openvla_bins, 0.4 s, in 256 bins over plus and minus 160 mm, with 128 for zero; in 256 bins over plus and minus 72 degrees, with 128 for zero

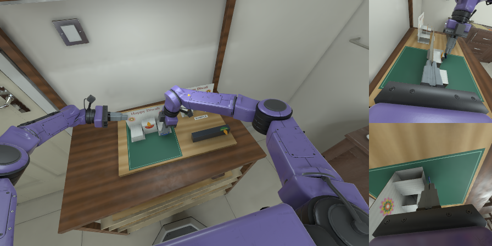R -96 34 731, -30 65 70, 30 76 -58, 1. L -286 -30 709, 90 0 44, 29 75 -60, 0. Base. Head -15 51. Camera 667, 0 -63 -78

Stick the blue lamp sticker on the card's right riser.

127 124 131 128 128 128 0 128 128 128 128 128 128 0 128 128 128 128 128
